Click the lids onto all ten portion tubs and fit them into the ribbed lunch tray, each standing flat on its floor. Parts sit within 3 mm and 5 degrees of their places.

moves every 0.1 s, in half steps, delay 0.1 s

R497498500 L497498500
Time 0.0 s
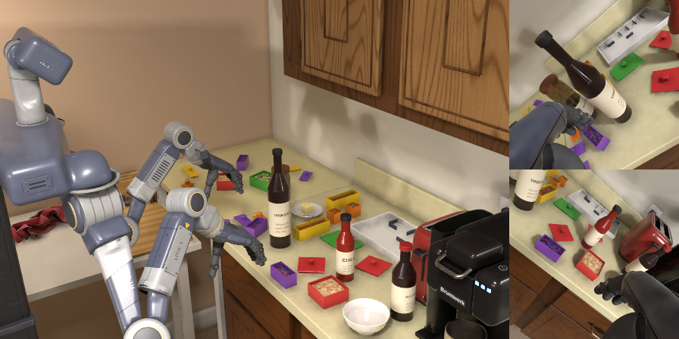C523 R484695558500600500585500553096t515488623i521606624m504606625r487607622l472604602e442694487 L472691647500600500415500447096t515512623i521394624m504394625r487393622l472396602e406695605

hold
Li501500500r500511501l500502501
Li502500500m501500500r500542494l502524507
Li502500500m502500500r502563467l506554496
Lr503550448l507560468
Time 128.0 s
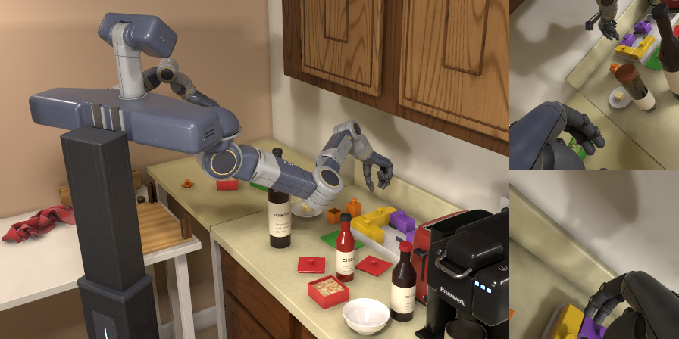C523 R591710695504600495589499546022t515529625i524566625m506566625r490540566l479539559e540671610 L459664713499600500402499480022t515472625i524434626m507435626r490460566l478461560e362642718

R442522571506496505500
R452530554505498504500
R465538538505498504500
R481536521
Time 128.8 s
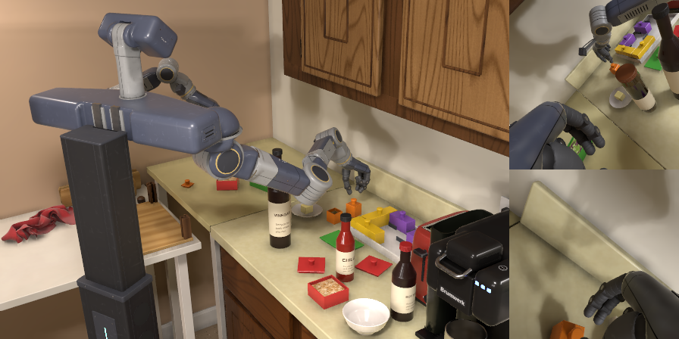C523 R578721712500600500588500548022t515529625i524566625m506566625r490540566l479539559e534673622 L459664713499600500402499480022t515472625i524434626m507435626r490460566l478461560e362642718

hold
hold
hold
R501498496
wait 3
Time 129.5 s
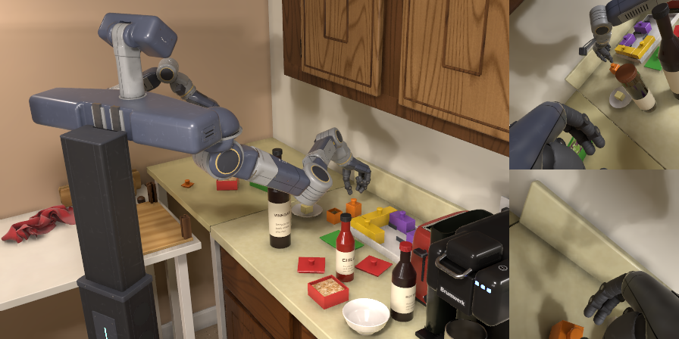C523 R579721712500600500588500548022t515529625i524566625m506566625r490540566l479539559e534673622 L459664713499600500402499480022t515472625i524434626m507435626r490460566l478461560e362642718

R497512498t500497500i500503501m500503500
R495524496500498500500
R495528496t500497500i500502500
R500526497
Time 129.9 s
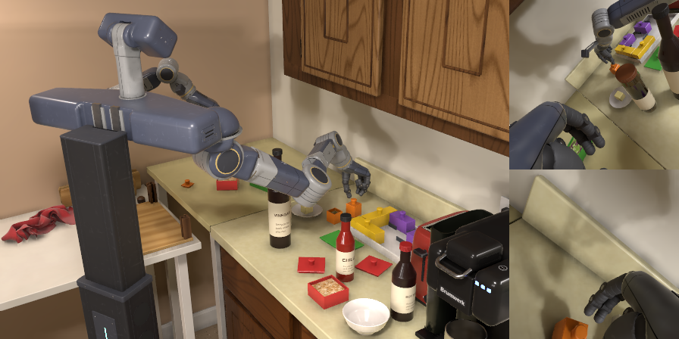C523 R578725711500600500587500549027t515526625i524568626m506568625r490540566l479539559e534675622 L459664713499600500402499480022t515472625i524434626m507435626r490460566l478461560e362642718

R500522497
R498516499
R497508498
R497502498
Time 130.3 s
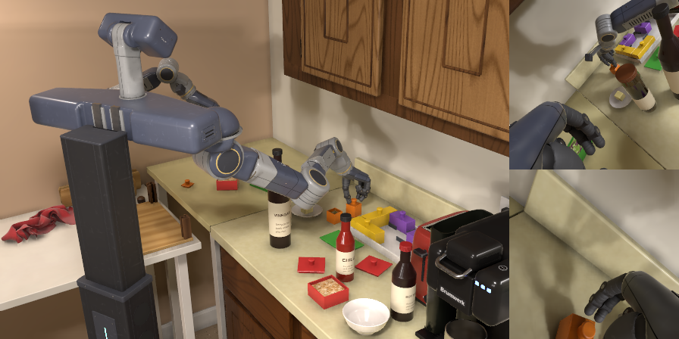C523 R578729711500600500587500549028t515525625i524568625m506568626r490540566l479539559e532676622 L459664713499600500402499480022t515472625i524434626m507435626r490460566l478461560e362642718

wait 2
Rt500507500i500496500m500495500
hold
Rt500506500i500496500m500494500
Rt500506500i500496500m500494500
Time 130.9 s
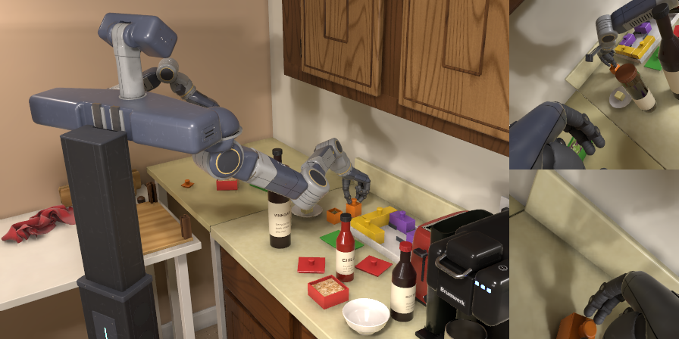C523 R578730711500600500587500549020t515530625i524565625m506565626r490540566l479539559e532677622 L459664713499600500402499480022t515472625i524434626m507435626r490460566l478461560e362642718

Rt500505500i500496500m500494500
Rt500501499i500495500m500499499
Rt500505498i500499499m500498498
Rt501510497i499498499m500496498r500500498l500500498
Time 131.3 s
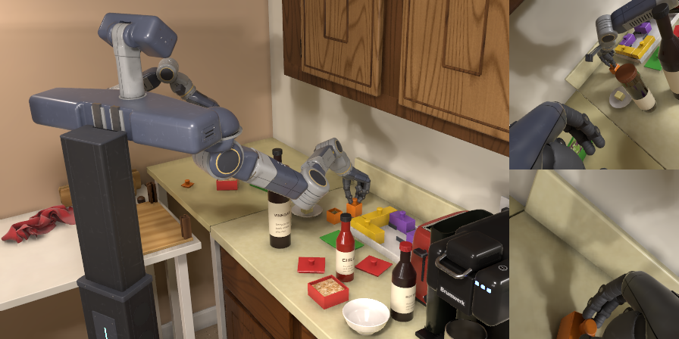C523 R578729711500600500587500549014t515532625i524562626m506561626r490540566l479539559e532676622 L459664713499600500402499480022t515472625i524434626m507435626r490460566l478461560e362642718

Rt501513496i499497498m500495498r500500497
Rt501509498i499497499m500496499r500500497l501500497
R498494499i499496499m500495498r500500497
R500486497t501508498r500500497l501501498
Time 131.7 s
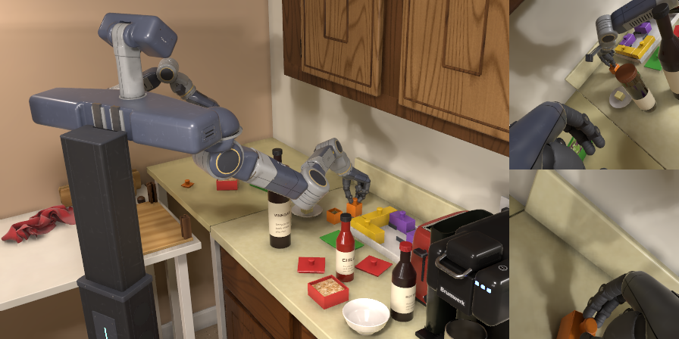C523 R578730711500600500587500549013t515534624i524563625m506561625r490540563l479539557e532677622 L459664713499600500402499480022t515472625i524434626m507435626r490460566l478461560e362642718

R501470496t501509497r500500497l500500498e510484500
R502454494r500500497l500500498
R517438485502502501500l500500498
R537430473500504503500r500501497l500501498
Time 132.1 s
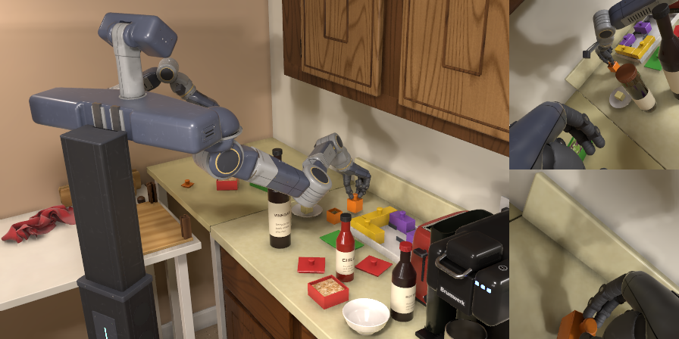C523 R579724711500600500587500549013t515534624i524563625m506561625r490540560l479539554e534674621 L459664713499600500402499480022t515472625i524434625m507435626r490460566l478461560e362642718

R553436458499506502500t500510497i499495498l500501498
R564450448500508500500
R570466440500508500500r499501499l500501499
R570478433500508500500l500501499e519482472
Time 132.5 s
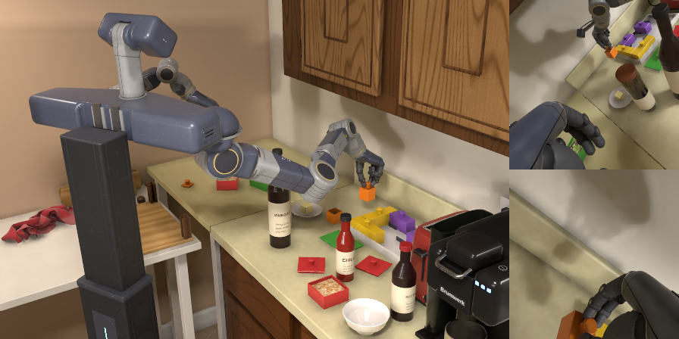C523 R590711703499600500589501545013t515534624i523563625m506561625r490541557l479541552e539669617 L459664713499600500402499480022t515472625i524434625m507435626r490460566l478461560e362642718

R566486429500506500500m500494498r500501499e519486466
R560494423500506500500t501511497r500502499e514496465
R556498419500506500500e510500462
R553502417500506500500e508500461
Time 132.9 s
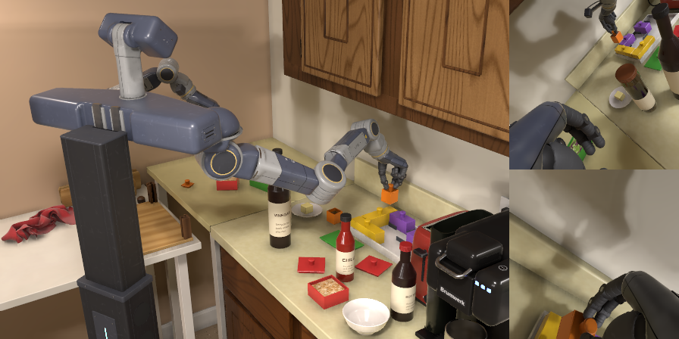C523 R605708688499600500592501540013t515534624i523563625m506561625r490542556l478542551e542667609 L459664713499600500402499480022t515472625i524434625m507435626r490460566l478461560e362642718

R551502418i500495499
R551498418500504500500
R550496417499506502500
R551496415500506500500
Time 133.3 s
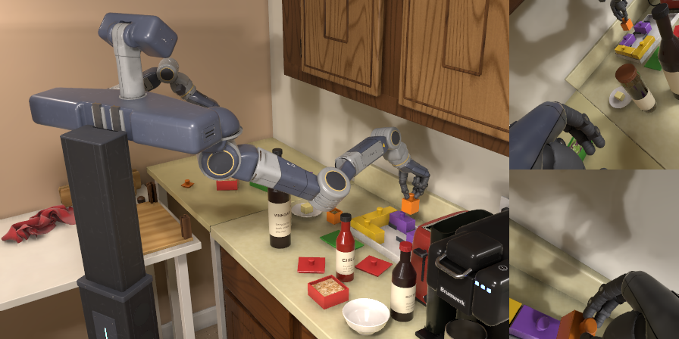C523 R617708670498600500593502537012t515534624i524563625m506561626r490543556l478542551e544668599 L459664713499600500402499480022t515472625i524434625m507435626r490460566l478461560e362642718

R551500415500508500500
R550506417498508499500
R545512426498506499500
R537516437500506500500
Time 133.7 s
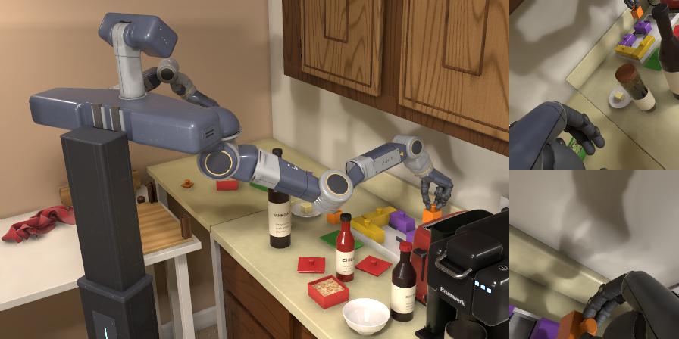C523 R629709651498600499595502532012t515534624i524563625m506561626r490543556l478542551e545666594 L459664713499600500402499480022t515472625i524434626m507435626r490460566l478461560e362642718

R525516456500506500500
R514516473
R505510487
R499502494
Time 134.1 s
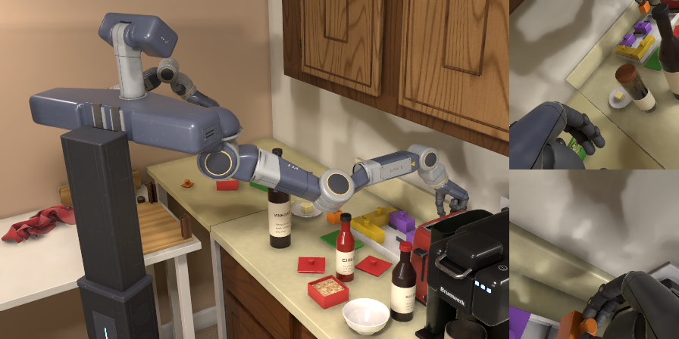C523 R636713641497600499596503528012t515534624i524563625m506561626r490543556l478542551e545665593 L460664713499600500402499480022t515472625i524434625m507435626r490460566l478461560e362642718

hold
hold
hold
hold
R494496501e504494498
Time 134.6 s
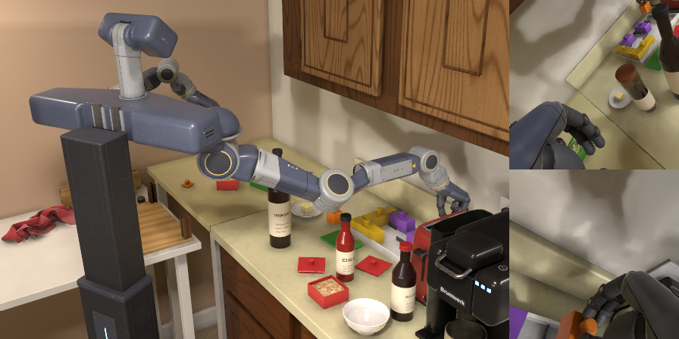C523 R637714640498600499596503528012t515534624i524563625m506561626r490543556l478542551e545665593 L459664713499600500402499480022t515472625i524434625m507435626r490460566l478461560e362642718

hold
hold
hold
R496498499
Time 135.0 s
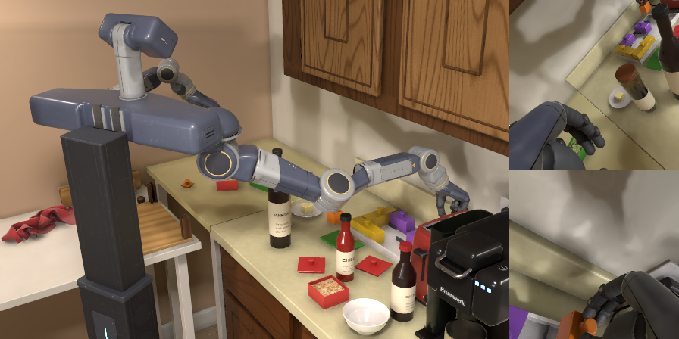C523 R636714641498600499596503528012t515534624i524563625m506561626r490543556l478542551e545665592 L459664713499600500402499480022t515472625i524434625m507435626r490460566l478461560e362642718

hold
R491500498501502498500
R488502499501504496500
R488508499
R491516498
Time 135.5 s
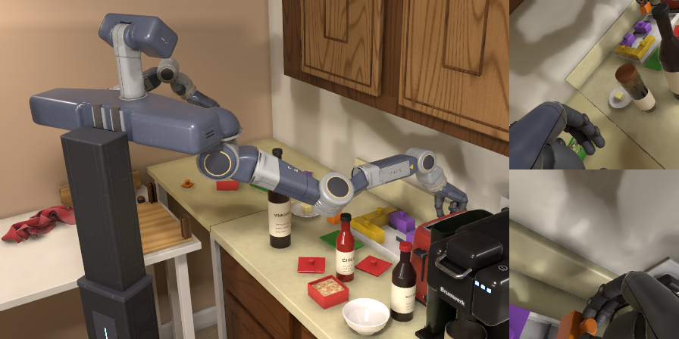C523 R635715641499600499596501527012t515534624i524563625m506561626r490543556l478542551e545667590 L459664713499600500402499480022t515472625i524434625m507435626r490460566l478461560e362642718

R496520499
R497524500
R497526500
R496524499
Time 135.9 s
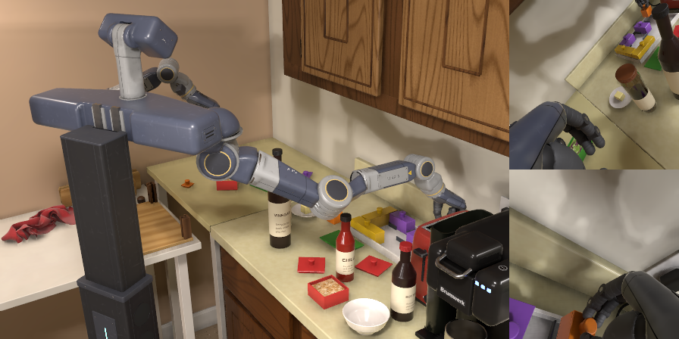C523 R635720640499600499596501527012t515534624i524563625m506561626r490543556l478542551e544669591 L459664713499600500402499480022t515472625i524434625m507435626r490460566l478461560e362642718

R496518499
R496514499
R497508498
R498504499
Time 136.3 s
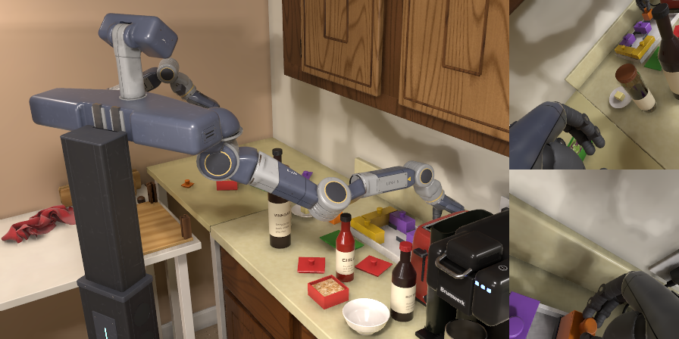C523 R635725640499600499596501527012t515534624i524563625m506561626r490543556l478542551e543671592 L459664713499600500402499480022t515472625i524434626m507435626r490460566l478461560e362642718

R500502497
R501502496
R502504497
R500506500
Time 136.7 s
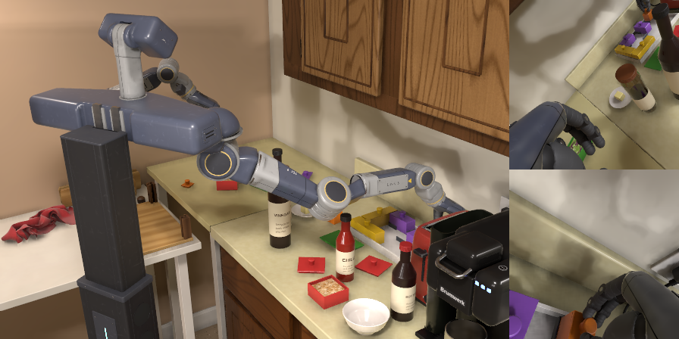C523 R636726640499600500596501527012t515534624i524563625m506561626r490543556l478542551e543671592 L459664713499600500402499480022t515472625i524434626m507435626r490460566l478461560e362642718

R497506500
R496506502
hold
R496502499
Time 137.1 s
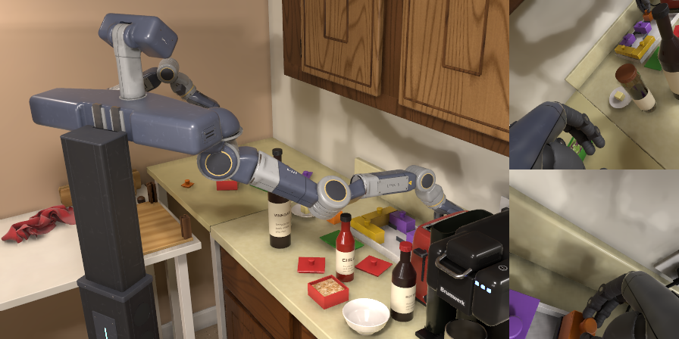C523 R636728640499600500596501527012t515534624i524563625m506561626r490543556l478542551e543670594 L459664713499600500402499480022t515472625i524434625m507435626r490460566l478461560e362642718

R496504499
R496506499
hold
hold
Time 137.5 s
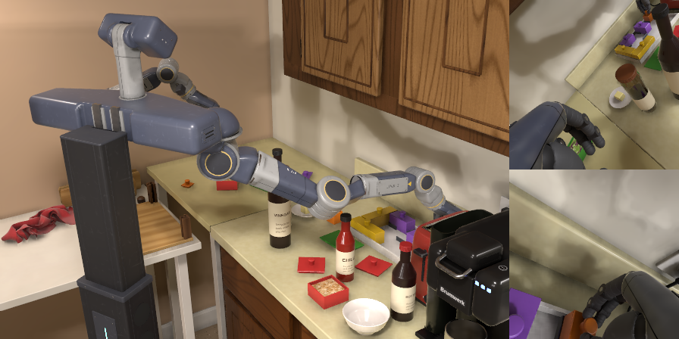C523 R636729640499600500596501527012t515534624i524562625m506560625r490543556l478542551e543671594 L459664713499600500402499480022t515472625i524434625m507435626r490460566l478461560e362642718

hold
Rt501505499i499497500m500497499
Rt500499500i500501500m500501500
Rt500498500i500502500m500502500
Rt500497500i500503500m500503500
Rt500497500i500504500m500504500
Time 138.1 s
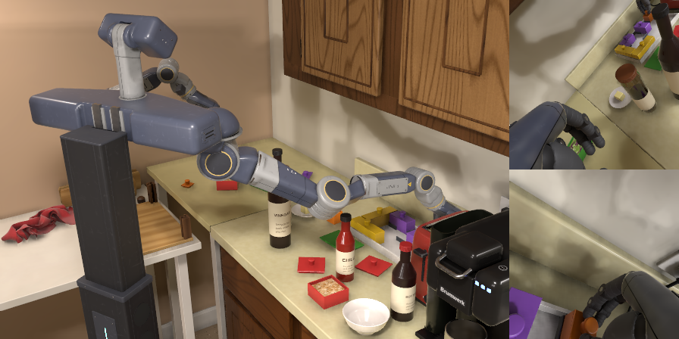C523 R636729640499600500596501527014t515533624i524563625m506561625r490543556l478542551e543671594 L459664713499600500402499480022t515472625i524434625m507435626r490460566l478461560e362642718

hold
hold
Rt500498500i500499500r500499501l500500501
R497492498i500497500m500501500
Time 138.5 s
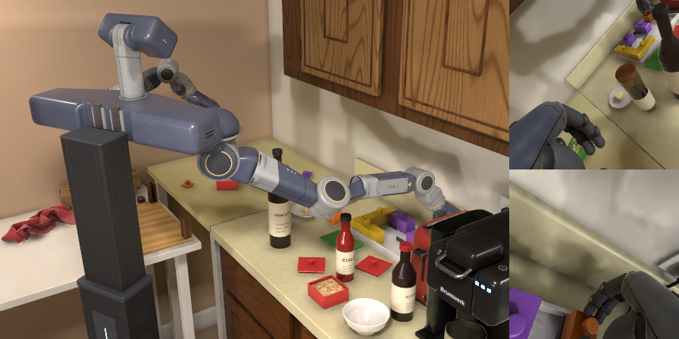C523 R636729641499600500596501527021t515530625i524567625m506565625r490543556l478542551e543671594 L459664713499600500402499480022t515472625i524434625m507435626r490460566l478461560e362642718

R496482499r500500501 L497498498
R496470499i500499500r500499503l500500501 L498498496
R496460499r500499504l501497503
R488446499500496500500r500499503l501499503
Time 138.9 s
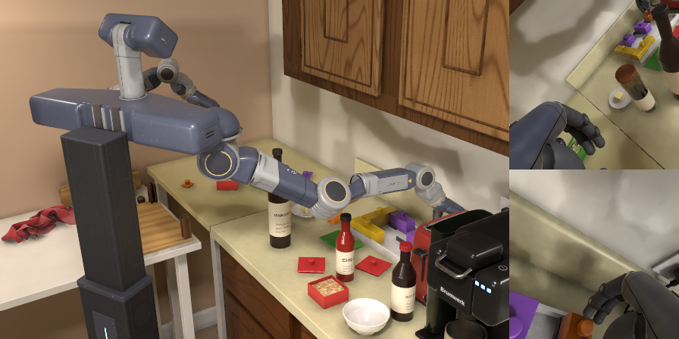C523 R636725640499600499596501527021t515529624i524565625m506566625r490542558l478541553e543671593 L460664713499600500402499480022t515472625i524434625m507435626r490460566l478461560e362642718

R478434498500490500500r500498504
R463442499500480500500l500500502e495502461
R444462500502472501500r500499503e487514452
R434482499502468501500r500500502l500500502
